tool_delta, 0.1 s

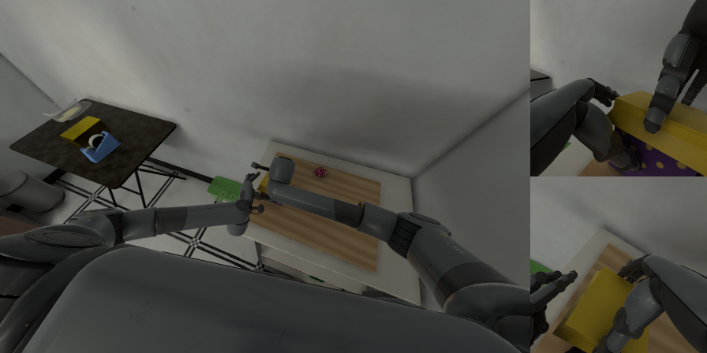R 48 632 400, -16 99 -4, 41 11 91, 96, tips 18 -25 116, 28 99 123, 6 99 123, -17 99 120. L -14 674 388, 60 62 51, 45 27 -85, 96, tips 18 9 122, 29 -106 123, 6 -107 124, -13 -40 66. Base. Camera 1600, 0 84 55, 100 0 0

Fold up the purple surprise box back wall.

R500501504488500499496t499501500i499496501m500498500r500495501 L500500500500500500500t500499500i500500500m500500500r500500500 B500500500
